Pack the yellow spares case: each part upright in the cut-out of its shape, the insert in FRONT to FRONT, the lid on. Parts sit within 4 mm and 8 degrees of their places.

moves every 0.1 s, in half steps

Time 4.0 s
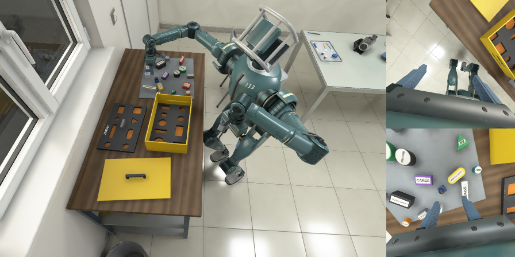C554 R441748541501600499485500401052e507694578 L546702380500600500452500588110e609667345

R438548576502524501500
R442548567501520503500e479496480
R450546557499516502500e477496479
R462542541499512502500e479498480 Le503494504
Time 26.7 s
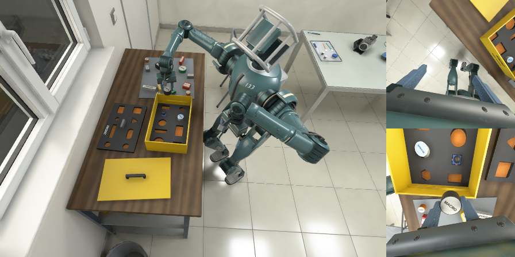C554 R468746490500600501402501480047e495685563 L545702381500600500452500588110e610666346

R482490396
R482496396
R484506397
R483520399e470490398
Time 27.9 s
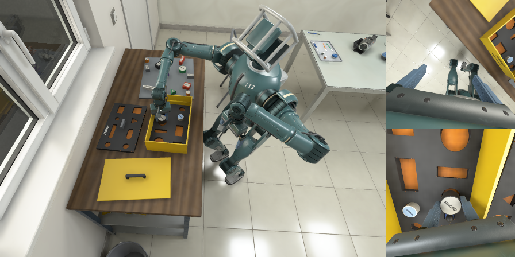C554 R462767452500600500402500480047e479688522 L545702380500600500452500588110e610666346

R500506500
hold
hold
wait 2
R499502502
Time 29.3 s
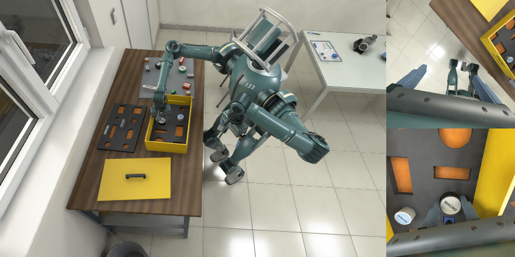C554 R461773452500600500402500480047e479691521 L545702380500600500452500588110e610666346

hold
hold
R500500500501498498510
R500500500501498498508
R501500498500500500500
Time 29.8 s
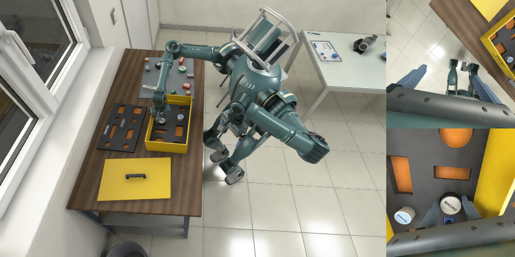C554 R461773452501600501402501479055e479692520 L545702380500600500452500588110e610666346

hold
R500490500
R500474500
R500452500
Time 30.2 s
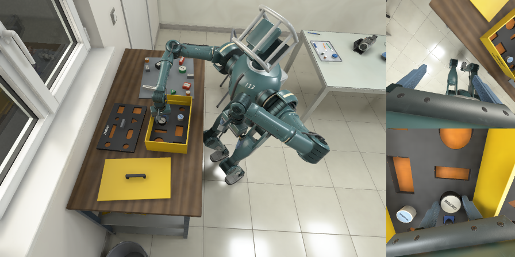C554 R461771452501600501402501480055e479691521 L545702380500600500452500588110e610666346

R502434501e505462507
R500428504
R499432511
R500444521500502500500
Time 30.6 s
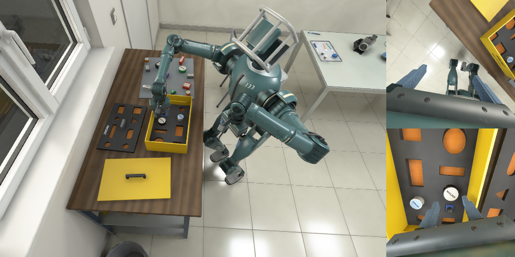C554 R461756453500600500402500480055e480683524 L546702380500600500452500588110e610666346

R501458532500504500500
R500472547500504500500
R498488564500506500500
R498498585501508498495
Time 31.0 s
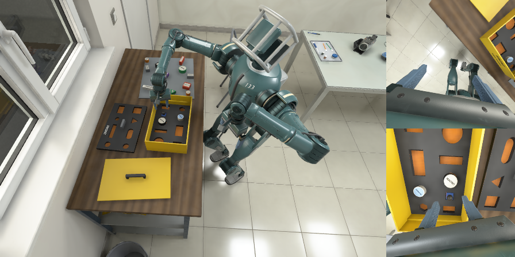C554 R461749463500600500401500483055e482681534 L545702380500600500452500588110e610666346

R499504601501508498500
R499506606500508500500
R499508610500510500497e541512594
R499508610502510501500
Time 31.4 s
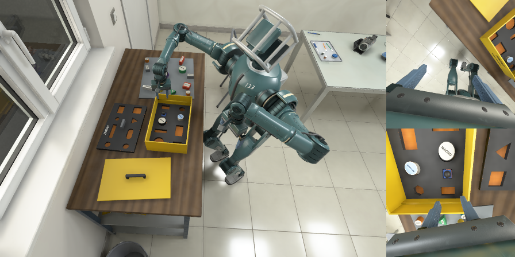C554 R461750485500600500401500490047e489684554 L545702381500600500452500588110e610666346

R499506610502510501500
R499508610501510498500
R499508610501510498500
R498506607500510500500
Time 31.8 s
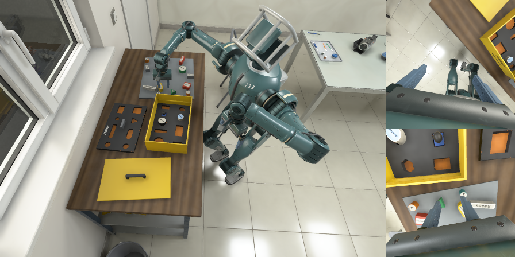C554 R461752509501600500400501497047e502691572 L545702381500600500452500588110e610666346

R498506607502510501500
R499506610502510501500
R497506609500510500500
R497506609500510500500
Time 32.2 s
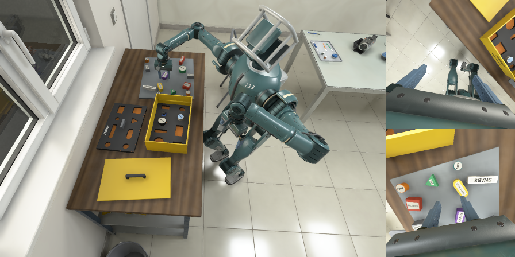C554 R461753533500600500400500505047e517699584 L545702381500600500452500588110e610666346

R499508610503510499500
R497508609502510501500e555532524
R497508609500510500500e545532517
R497506609500510500500e541530512
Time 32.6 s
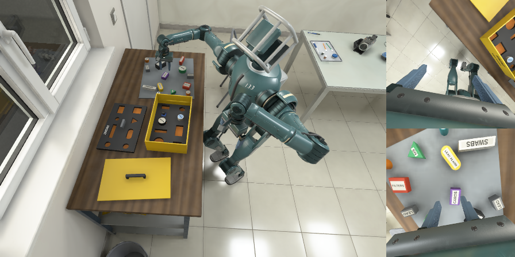C554 R461755557500600500401500512047e529706589 L546702380500600500452500588110e610666346

R497506609502510501500e534520509
R497508609502510501500e526512507
R497510609502510501500e518510505
R498512607500508500500e514508503
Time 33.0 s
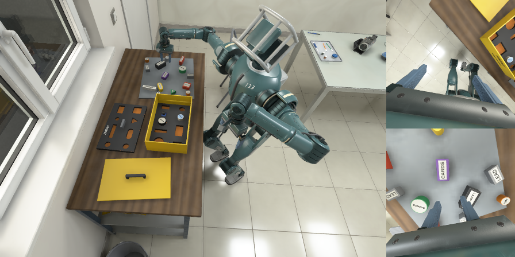C554 R461756581500600501402500520047e535710591 L546702380500600500452500588110e610666346

R497512605500508500500e506502501
R497514596502508501500e500500500
R497516582502508501500
R497522566502506501500
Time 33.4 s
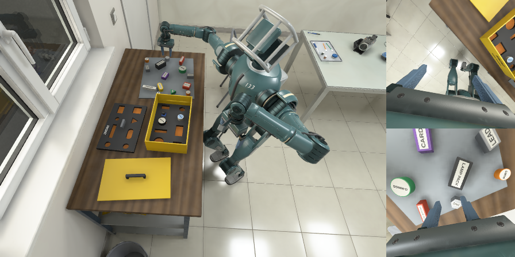C554 R461759601500600500403500525047e535710591 L545702381500600500452500588110e610666346

R495528547502504501500
R498530530
R499526511500502500500
R499518502
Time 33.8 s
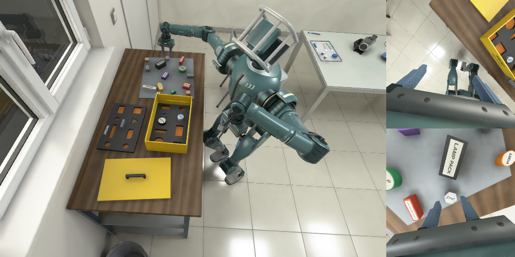C554 R461765609500600501404500528047e534709591 L545702381500600500452500588110e610666346

hold
R500502500
hold
hold
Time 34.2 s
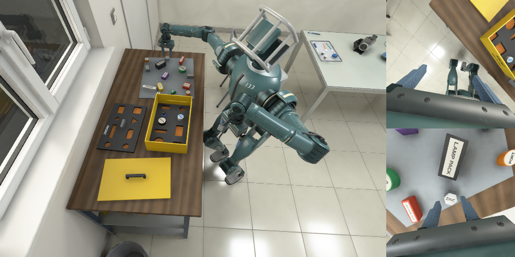C554 R461766609500600501404500528047e534709591 L545702380500600500452500588110e610666346

R500510500
R500522500503498499500
R500526500
R500524500500500500500
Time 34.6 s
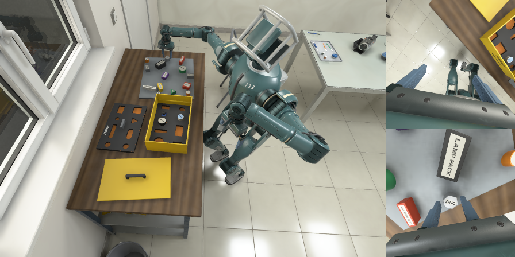C554 R461770609501600502404500527047e534709591 L545702380500600500452500588110e610666346

R500518500e496510498
R500510500500500500493e501510498
R500506500e500502500
R500504500500500500493
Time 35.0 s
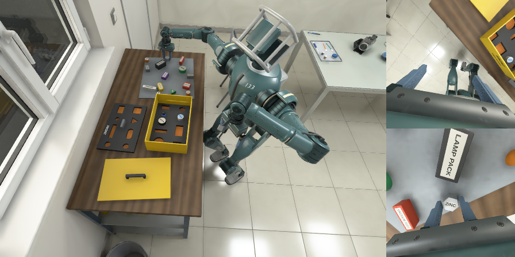C554 R461773609501600502404500527036e534710590 L545702380500600500452500588110e610666346

R498502499500500500493
R500500500500500500493
R500500500500500500493
hold
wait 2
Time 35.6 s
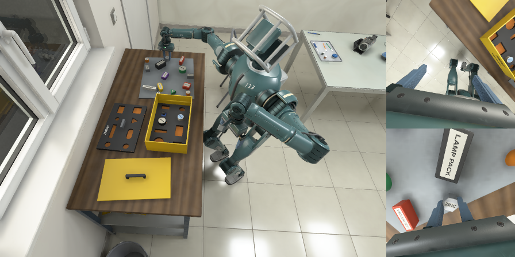C554 R461773609501600502404500527033e533710590 L545702380500600500452500588110e610666346

R501482498
R502466496
R504458484
R508456468500498500500
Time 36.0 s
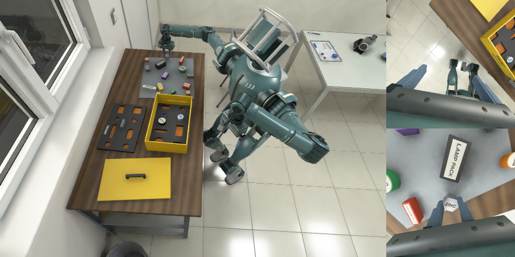C554 R461766606500600502404500527033e535710591 L545702381500600500452500588110e610666346

R514458447e522510505
R519464429500498500500e525514504
R523468413500496500500e523512503
R524472402500496500500e517508502
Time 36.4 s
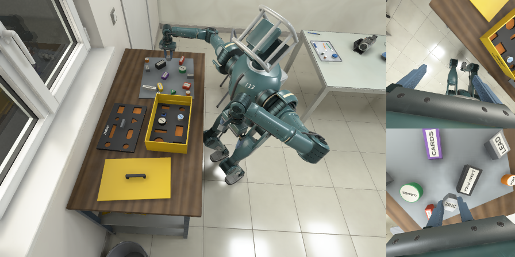C554 R465759590500600502403499525033e540712592 L545701381500600500452500588110e610666346

R527478397498496499500e511506501
R526480394498496499500e506504501
R528482395498496499500e494498499
R526486394498494499500e488496498
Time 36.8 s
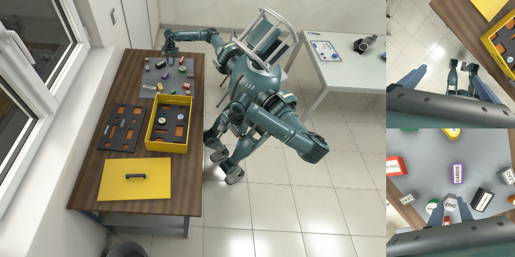C554 R471755568500600502402500522033e541712592 L545702380500600500452500588110e610666346

R526486394e480494496
R527486392498496499500e471490494
R526486394500496500500e464480495
R526486394498494499500e452476488
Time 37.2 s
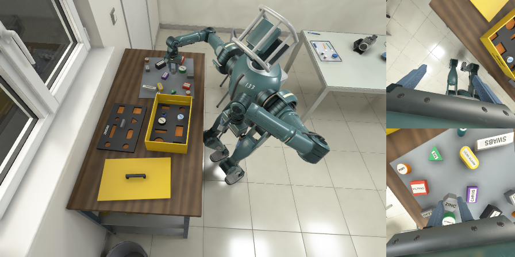C554 R476752545500600502402499519033e535710591 L545702380500600500452500588110e610666346

R526486394e443472484
R525484393498496499500e436464480
R525486396500496500500
R525486396500496500500
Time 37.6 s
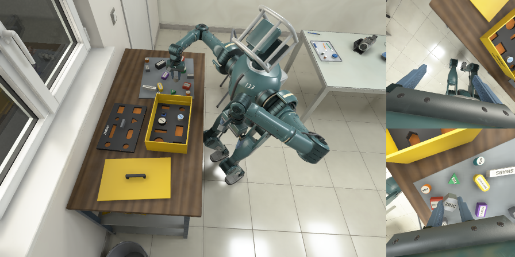C554 R481749522500600502401500515033e522703587 L545702381500600500452500588110e610666346

R525486393498494499500
R525486393
R524486398498496499500
R525486400498496499500e427442423
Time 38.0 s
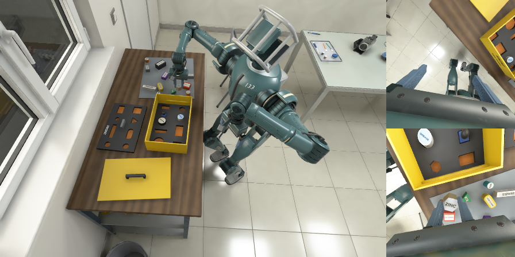C554 R486747500501600501401500512033e505691575 L545702381500600500452500588110e610666346

R523490408500496500500e436444424
R520494423
R516506439498498499500
R511516449
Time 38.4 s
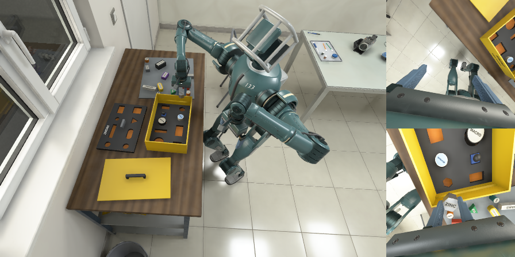C554 R491747484501600501400500510033e493682560 L545702380500600500452500588110e610666346

R508532463498498499500
R506546476
R502560488
R500568496e488520485
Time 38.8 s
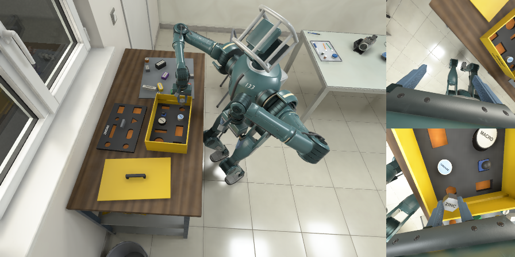C554 R492758479501600501400501509033e488684553 L545702380500600500452500588110e610666346

R500560500e491516486
R500546500
R500528500
R500516500
